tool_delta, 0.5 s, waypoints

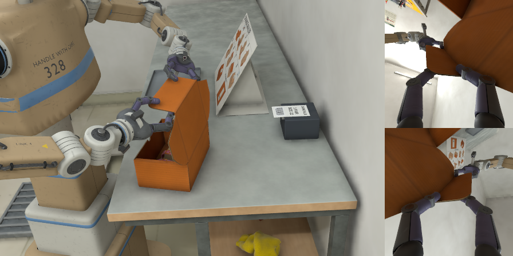R -117 478 954, 54 9 84, -71 -48 51, 34, tips 0 -26 146, 0 25 147. L -71 478 1124, 4 9 -99, 87 48 8, 26, tips 0 22 145, 0 -21 145. Base. Camera 726, -4 49 87, 100 8 0

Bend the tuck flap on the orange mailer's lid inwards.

R517487503500496442498i500499500 L517513503501496558501t500501500i500500500 B500500500
